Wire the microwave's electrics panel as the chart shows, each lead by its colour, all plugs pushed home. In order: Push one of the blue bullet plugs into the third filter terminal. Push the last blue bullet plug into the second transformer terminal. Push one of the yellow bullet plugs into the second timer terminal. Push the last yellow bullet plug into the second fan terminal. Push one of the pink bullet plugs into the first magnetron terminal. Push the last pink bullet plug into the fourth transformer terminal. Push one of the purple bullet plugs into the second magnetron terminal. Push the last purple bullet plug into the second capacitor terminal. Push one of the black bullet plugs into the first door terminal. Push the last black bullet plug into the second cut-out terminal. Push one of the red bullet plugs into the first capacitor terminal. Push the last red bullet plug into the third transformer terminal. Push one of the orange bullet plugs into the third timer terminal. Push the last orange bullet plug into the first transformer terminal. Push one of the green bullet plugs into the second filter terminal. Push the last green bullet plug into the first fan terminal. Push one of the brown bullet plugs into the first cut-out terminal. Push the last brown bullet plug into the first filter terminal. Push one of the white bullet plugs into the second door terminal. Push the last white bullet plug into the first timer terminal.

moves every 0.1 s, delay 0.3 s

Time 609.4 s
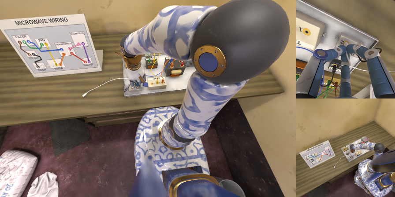C566 R484635334500600500400500493000t500493646i509505646m494503646e526526282 E493566

Rt500511494i485492491m514492491
Rt500501497i495497496m503499496
R500503500t500489500i507504500m491506500
Rt500485501i511506501m487508501
Rt500485502i512507502m486509502
Rt500493500i507504501m492505501
Rm497502500
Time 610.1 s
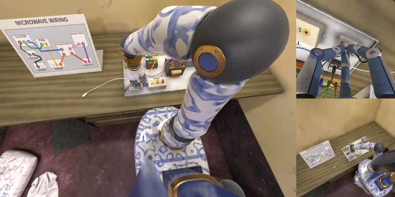C566 R484635334500600500400500493009t500487646i511506645m490505645e526526282 E493566

Rt500501500
hold
Ri499500500
R500499500
hold
R500495500
R500488500
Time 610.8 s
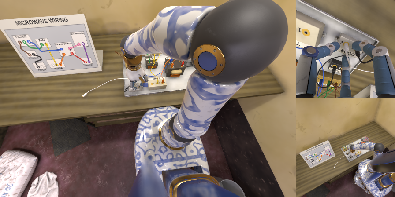C566 R484635334500600500400500493030t500477647i520512647m480512646e526526282 E493566

R500483500
R500480500
R500479500
R500477500
R500476500
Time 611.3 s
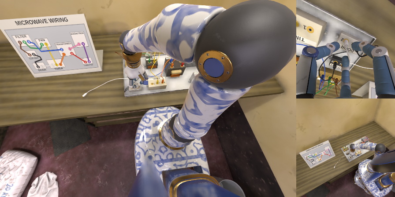C566 R484630334500600500400500493030t500477647i519512647m480512646e527526279 E493566

R500477500
R500482500
R500491500
hold
hold
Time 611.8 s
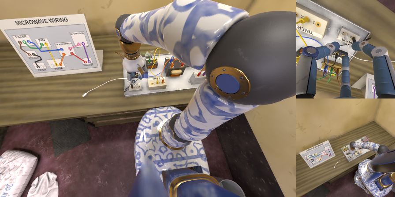C566 R484618334500600500400500493030t500478647i519512647m480512646e529525274 E493566

R494500500500505500500
R487500499500511500500
R477501498500520500500
R470502497500526499500
R465503496501530499500
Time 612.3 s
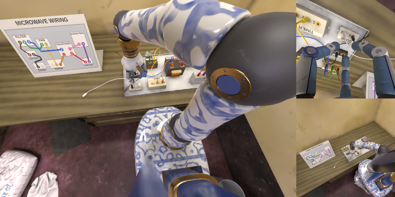C566 R483617334500600500400500498030t500478647i519512647m480512646e529525273 E493566

R463503496501533500500
R463504496501534501500
R463505496501534501500
R462507496501534500500
R462509496501533500500
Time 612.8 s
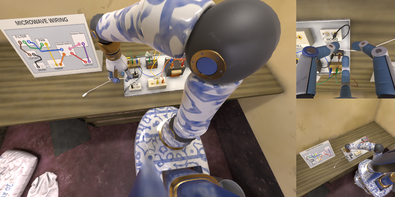C566 R466618332501600501412501547030t500478647i519512647m480512646e524526282 E493566

R463511496501533501500
R463512495501534501500
R463512496501533501500
R462512496502533501500
R462512496502534501500
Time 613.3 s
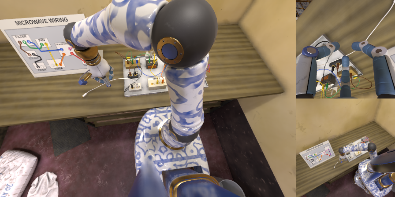C566 R446622330502600502455499589030t500478647i519512647m480512646e513531292 E493566

R463512496501533501500
R463513496501533501500
R463513496502533501500
R464513496502532501500
R469514497502528501500
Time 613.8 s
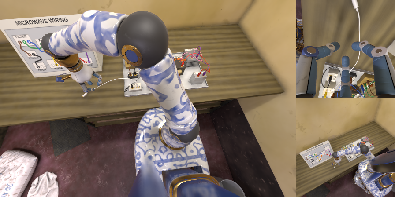C566 R426629328503600502514498599030t500478647i519512647m480512646e497538297 E493566

R479516498501520501500
R489516498501511501500
R497510500
R499503500500501501500
hold
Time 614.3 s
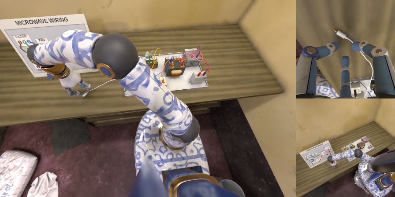C566 R411637326503600503558496582030t500478647i519512647m480512646e482549298 E493566

hold
Rt500489500i497498500m504498500
Rt500486500
Rt500486500
hold
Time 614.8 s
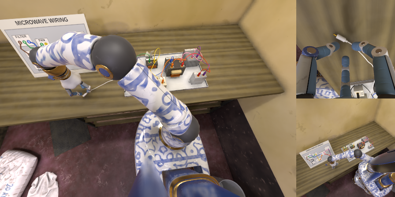C566 R410638326502600503559496580030t500477647i519512647m480511646e481550298 E493566

hold
hold
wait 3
R499509503500497500500
R498517507500494500500
R498520506500494500500
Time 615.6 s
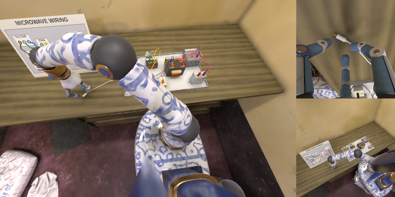C566 R410638326502600503559496580035t500461647i516510647m484509646e481550298 E493566

R500517503
R500511501
Rt500500499
hold
R501502501
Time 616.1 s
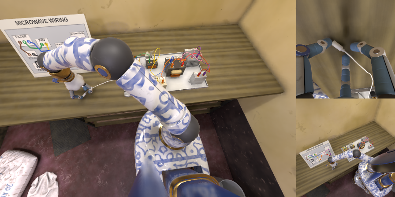C566 R409646328502600503553496584036t500460647i516510647m484509646e478553300 E493566

Rt500498500i493496500m507496500
Rt500501501
Ri493496500m507496500
Rt500503502i495497500m505497500
Rt500504502
hold
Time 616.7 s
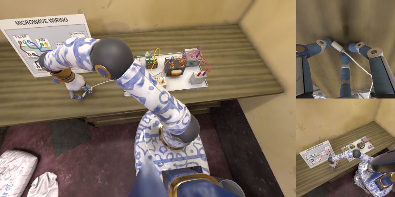C566 R409647328502600503553496584030t500460646i512507647m488507647e478553300 E493566

hold
Rt500501499
Rt500500498
Rt500499496
Rt500499496
hold
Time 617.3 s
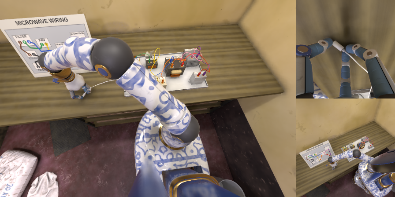C566 R409646328501600503553497585021t500462647i508505647m493504647e479553300 E493566

Rt500500501i499500500
R500501500500500500500t500501503m501500500
R501500501496500502500i498501499m502501499
R501500502491500505500t500501504e510499516
R502500503485500509500
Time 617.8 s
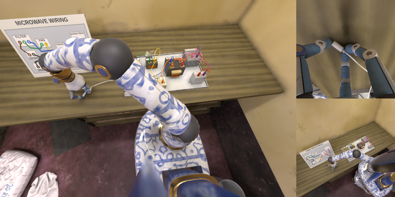C566 R409647328502600503554496584022t500460644i507504647m492504647e478553300 E493566

R502499503480500513500i499500500m501500500
R502499503477501515500i500499500m500499500
R502500504475501516500t500499498
R502500504475500517500i500499500
R502500504475500517500m501500500
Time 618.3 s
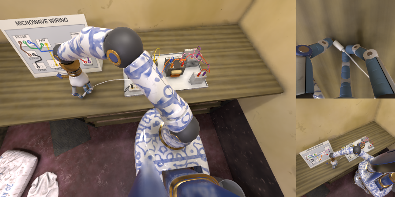C566 R409647328487597480552524582021t500462649i507505647m493505647e484553309 E493566

R502499504479500514500
R501500503484500510500i499500500
R501500501490500506500
hold
hold
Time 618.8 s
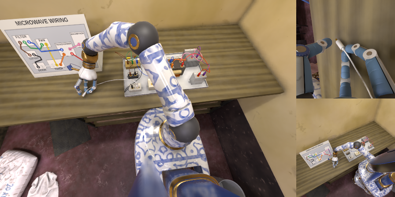C566 R410647329465575445540566564021t500461647i508504647m493504647e496562329 E493566

hold
hold
hold
hold
Rt500505500i495498500m504498500
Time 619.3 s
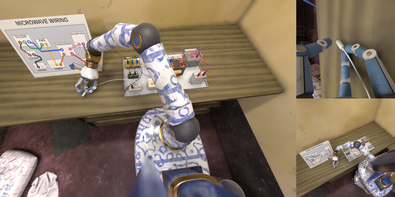C566 R410647329462571440538571560021t500461647i507504647m493504647e497565332 E493566

Rm505498500
Rt500505500i494497499m506497499
Rt500505500i494497499m507497499
Rt500505500
Rt500505500i494498498m504499498
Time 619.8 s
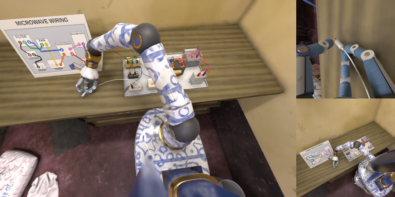C566 R410647329462571440538571560017t500465647i506503648m493503648e497565333 E493566

Rt500505500
Rt500506500i494499497
Rt500506500
Rt500506500
Rt500506500
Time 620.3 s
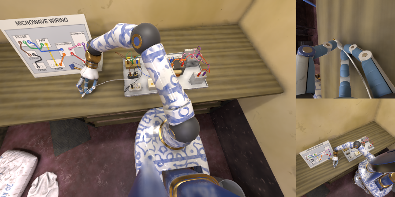C566 R410647329462571440538571560011t500473647i505501649m493501649e497565332 E493566

Rt500506500
Rt500506500
Rt500503499i492497496m509498496
Rt500506497i487494493m514494493
Rt500506497
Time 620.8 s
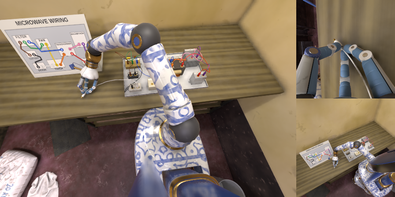C566 R410647329462571440538571560005t500481647i505501649m493502649e497565332 E493566

hold
hold
R500489500502500499500
R501477500504501497500
R507462499507501493500
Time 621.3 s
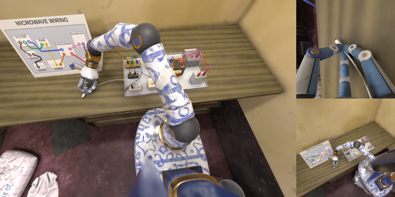C566 R410647329462571440538571560001t500485646i505500649m494500648e497565332 E493566

R516455500509502490500
R532457501513502487500
R546464502515503485500
R554469503517503484500
R557473503517503484500
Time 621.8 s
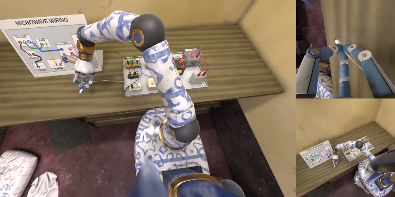C566 R415631329469581450546559566001t500485646i505500649m494500648e499554324 E493566

R558475503517503485500
R559476503517504485500
R560480504516504485500
R560484504516504486500
R561489505515504486500
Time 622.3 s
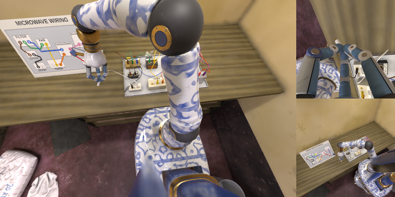C566 R444616332489597479562523575001t500485646i505500649m495500648e512534301 E493566

R563492504515504487500
R563494504515504488500
R563494504515504488500
R563498505515505488500
R559505505515505489500
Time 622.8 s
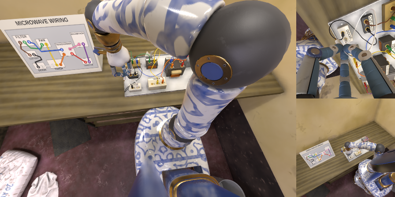C566 R476609335511599506569488571001t500485646i505499649m495500648e525526279 E493566

R543523502511504492500
R525538501507504496500
R511538501504503498500
R504527500
R501514499500501500500
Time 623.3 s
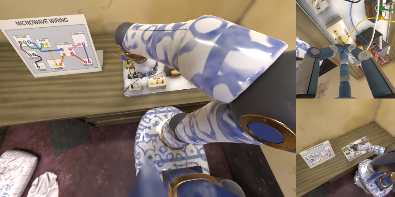C566 R504614337527592527571462559001t500485646i505499649m494500648e534526262 E493566

hold
hold
hold
R498502500503500497500
R497504499506500493500
R496505498506500492500
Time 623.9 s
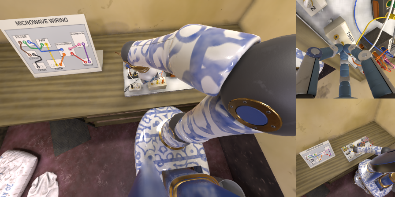C566 R506624337529591529572460556001t500485646i505499649m494500648e532525266 E493566

R497504499506500493500
R499504499504500496500
R501504499502500497500
R503504499501500499500
R503503500
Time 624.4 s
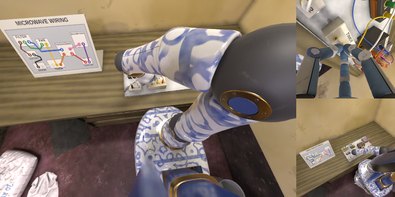C566 R505626337537586536568448553001t500485646i505499649m494500648e530525269 E493566

R503502500
R502502501
R502503501
R502504500
R501504500
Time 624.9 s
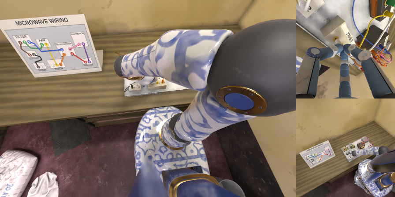C566 R506627337539584538566446551001t500485646i505500649m494500648e529525270 E493566

R500504500
R500504501
hold
hold
hold
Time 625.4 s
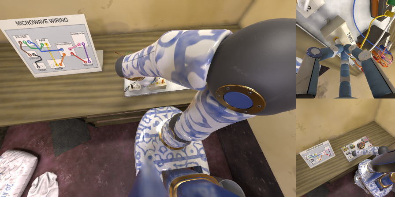C566 R506628337539584538567446551001t500486645i505501649m494501649e529525271 E493566

R501503500495500504500i489495493m511495493
R501503500491500509500t500502501i495499496m505499496
R501503501489500512500t500503501i502503497m499502497
R500502501488500513500t500503501i504504498m496503498
R501502501488500513500i505503499m496502499
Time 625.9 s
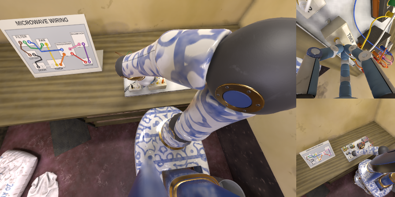C566 R506629337537586536568449553001t500486645i505501649m494502649e529525271 E493566

R502501502488500513500t500501501m497501499
R502500502488500513500i502501500
R501499502489500511500t500499501m499499500
R501499502493500507500t500499501i499500500m500499500
hold
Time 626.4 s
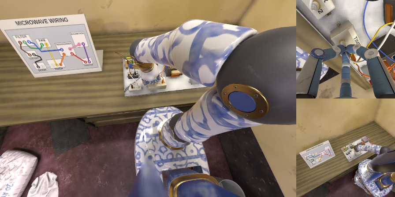C566 R506630336517597517576476560005t500490646i509505646m491506646e532525269 E493566

Rm501500500
hold
Rt500504499i498499500m502499500
R500499500t500506499i496497500m504498500
Rt500501499
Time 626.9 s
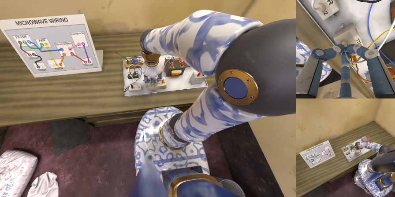C566 R506629337506600506578491562006t500489647i509506646m491505646e532525270 E493566

R500499500t500504498i497498498m503498498
Rt500510495i490494494m510494494
R500502500t500515493i484491490m515491490
R500504500t500511495i488493493m512493493
R500506500t500507497i493496496m507495496
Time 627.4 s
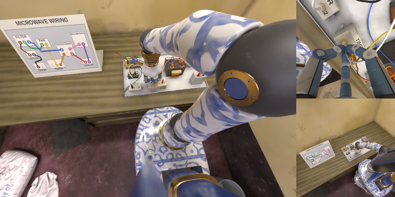C566 R506629337506600506578491562002t500491647i507504647m492505647e532525270 E493566

R501508500i492496496m508495496
R501510500t500508496i491495495m509494495
R501511500t500509496i489494494m510493494
R501512500t500510495i488493493m511492493
R502513500t500510495i487492492m513492492
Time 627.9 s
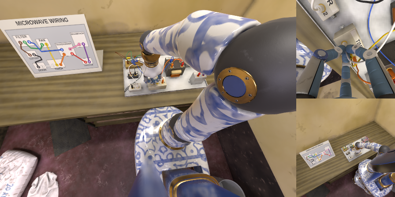C566 R506630337506600506578491562001t500493647i507504647m492505647e532525271 E493566

R502513500
R502512500t500511495i486491491m514490492
R502506500i485490490m515489491
R502501500t500512494i484490489m516488490
R502501500
hold
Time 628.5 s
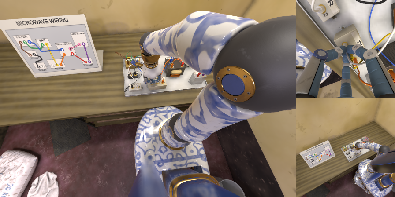C566 R505631337506600507578491562000t500494645i507505646m492507646e532525272 E493566

hold
Rt500510494i486492491m514490491
Rt500500498i496498496m504496496
Rt500488500i508505499m492503499
Rt500485501i512507501m488506501
R500501500t500485501i513508501m487507501
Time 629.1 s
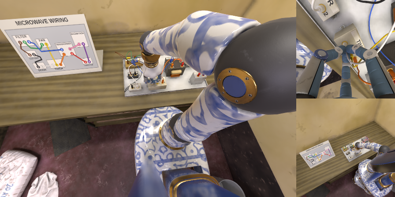C566 R505631337506600506578491562000t500494646i507504646m492506646e532525271 E493566

Rt500493500i508504501m493504501
Rt500498500i503502500
hold
hold
hold
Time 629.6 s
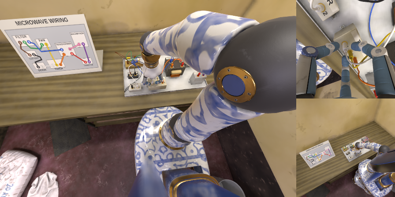C566 R506631337506600506578491562030t500477646i520511646m480511646e532525271 E493566

R500499500
hold
R500495500
R500488500
R500482500500500501500
R501480500499500501500
R501479501499500501500
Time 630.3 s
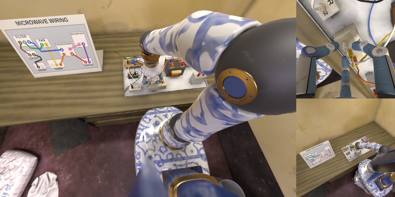C566 R506630336506600506578491562030t500477647i520512646m480511646e532525271 E493566

R500478501498500501500
R500477500498500501500
R500476500499500501500
R500482500499500501500
R500491500499500501500
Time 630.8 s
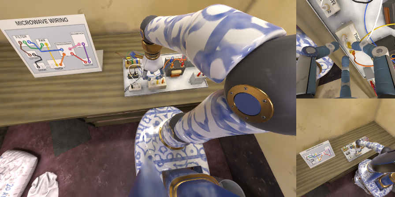C566 R506618337504600504578494562031t500477647i520512646m480511646e534525266 E493566

hold
hold
hold
R500508501
R501516501499500501500
R501519501
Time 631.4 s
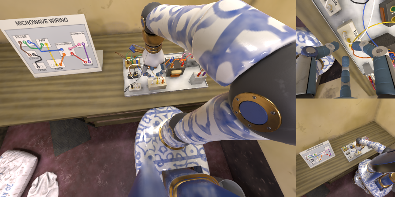C566 R506612336503600503578496563031t500477647i520512646m480511646e535525264 E493566

R501519500499500501500
R501518500499500501500
R501516500499500501500
R500515500499500501500
R500515500
